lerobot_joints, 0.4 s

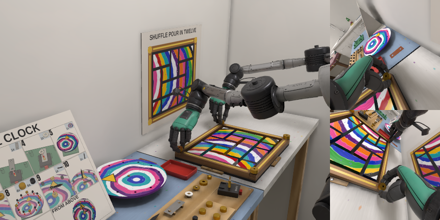R joints 74 36 -82 49 120 -64 -80, 593 -217 47, 1 3 -100, 20 98 3, 20, tips 15 26 125, 24 62 126, 7 62 126, -9 40 66, -22 39 60. L joints 70 -1 -71 38 27 -103 120, 600 122 45, 0 2 -100, -9 -100 -2, 20, tips 15 -28 124, 24 -63 126, 6 -63 126, -10 -40 66, -21 -39 59. Torso joints 302. Base. Camera 7 1138 574, 51 -80 -32, -84 -55 1
{"right_j1.pos": 74.0, "right_j2.pos": 36.4, "right_j3.pos": -82.5, "right_j4.pos": 49.2, "right_j5.pos": 119.9, "right_j6.pos": -63.8, "right_j7.pos": -79.8, "right_grip.pos": 21, "right_thumb_x.pos": 15.0, "right_thumb_y.pos": 26.4, "right_thumb_z.pos": 124.6, "right_index_x.pos": 23.9, "right_index_y.pos": 62.0, "right_index_z.pos": 126.0, "right_middle_x.pos": 6.8, "right_middle_y.pos": 61.7, "right_middle_z.pos": 126.3, "right_ring_x.pos": -9.5, "right_ring_y.pos": 40.1, "right_ring_z.pos": 65.9, "right_little_x.pos": -21.6, "right_little_y.pos": 38.9, "right_little_z.pos": 59.5, "left_j1.pos": 70.1, "left_j2.pos": -1.1, "left_j3.pos": -70.8, "left_j4.pos": 38.0, "left_j5.pos": 27.4, "left_j6.pos": -102.7, "left_j7.pos": 120.0, "left_grip.pos": 21, "left_thumb_x.pos": 14.9, "left_thumb_y.pos": -28.1, "left_thumb_z.pos": 124.3, "left_index_x.pos": 23.6, "left_index_y.pos": -63.1, "left_index_z.pos": 125.7, "left_middle_x.pos": 6.0, "left_middle_y.pos": -63.0, "left_middle_z.pos": 126.3, "left_ring_x.pos": -9.7, "left_ring_y.pos": -40.2, "left_ring_z.pos": 65.9, "left_little_x.pos": -21.3, "left_little_y.pos": -39.0, "left_little_z.pos": 59.4, "t1.pos": 302.3, "forward.pos": 0.0, "left.pos": 0.0, "turn_left.pos": 0.0}

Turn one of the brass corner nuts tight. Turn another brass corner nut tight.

{"right_j1.pos": 78.1, "right_j2.pos": 48.5, "right_j3.pos": -93.8, "right_j4.pos": 73.9, "right_j5.pos": 105.0, "right_j6.pos": -37.1, "right_j7.pos": -33.8, "right_grip.pos": 3, "right_thumb_x.pos": 16.2, "right_thumb_y.pos": 39.9, "right_thumb_z.pos": 120.8, "right_index_x.pos": 22.8, "right_index_y.pos": 58.2, "right_index_z.pos": 123.6, "right_middle_x.pos": 5.8, "right_middle_y.pos": 58.4, "right_middle_z.pos": 123.7, "right_ring_x.pos": -9.7, "right_ring_y.pos": 40.1, "right_ring_z.pos": 62.1, "right_little_x.pos": -20.5, "right_little_y.pos": 39.9, "right_little_z.pos": 56.3, "left_j1.pos": 66.2, "left_j2.pos": 15.4, "left_j3.pos": -75.1, "left_j4.pos": 67.1, "left_j5.pos": 25.5, "left_j6.pos": -94.9, "left_j7.pos": 103.4, "left_grip.pos": 3, "left_thumb_x.pos": 16.0, "left_thumb_y.pos": -40.8, "left_thumb_z.pos": 121.3, "left_index_x.pos": 23.0, "left_index_y.pos": -57.4, "left_index_z.pos": 124.0, "left_middle_x.pos": 6.0, "left_middle_y.pos": -58.8, "left_middle_z.pos": 123.6, "left_ring_x.pos": -9.7, "left_ring_y.pos": -40.2, "left_ring_z.pos": 60.8, "left_little_x.pos": -20.3, "left_little_y.pos": -39.5, "left_little_z.pos": 55.6, "t1.pos": 301.8, "forward.pos": -0.1, "left.pos": 0.0, "turn_left.pos": 0.0}
